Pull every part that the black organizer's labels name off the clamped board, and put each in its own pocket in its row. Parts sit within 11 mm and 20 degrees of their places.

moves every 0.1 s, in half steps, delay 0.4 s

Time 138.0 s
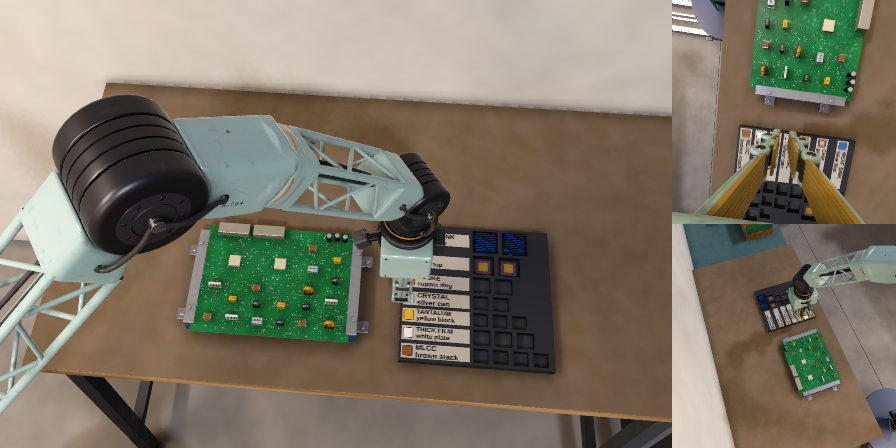C561 R525817391502600501508499600016e449651347

R425502472
R452512484
R477520492
hold
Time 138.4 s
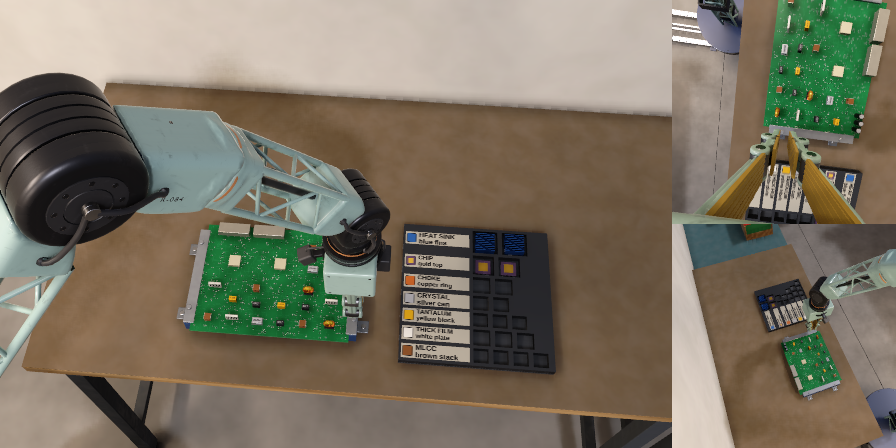C561 R506816384502600501508499600016e440642344

R500508500
R500500500
hold
hold
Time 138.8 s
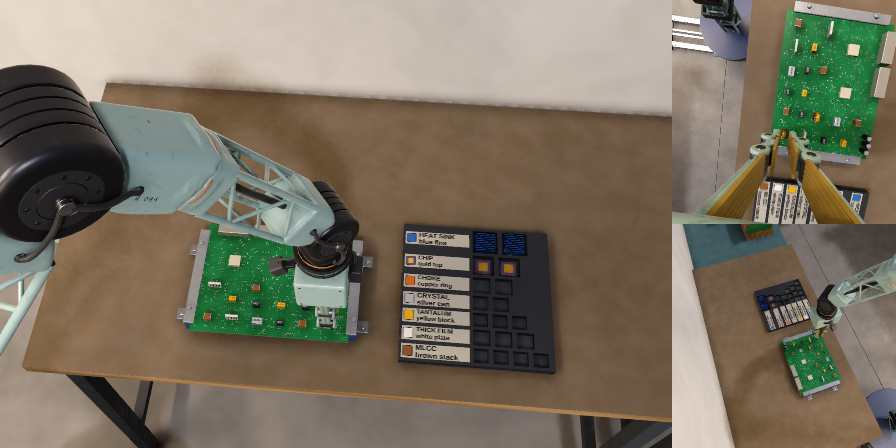C561 R497819381501600500508500600016e436639344

hold
R502512501
R503522499
R503526499
R500520500
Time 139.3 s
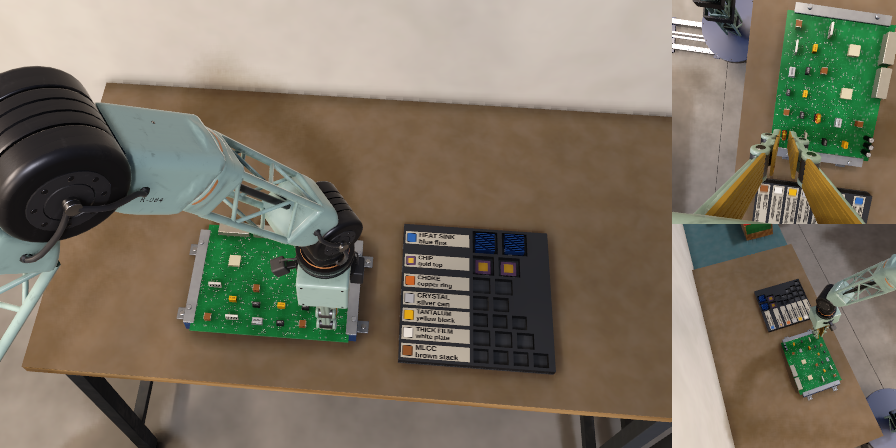C561 R497819381500600500508500600016e437639344

R498516499
R500514500
hold
hold
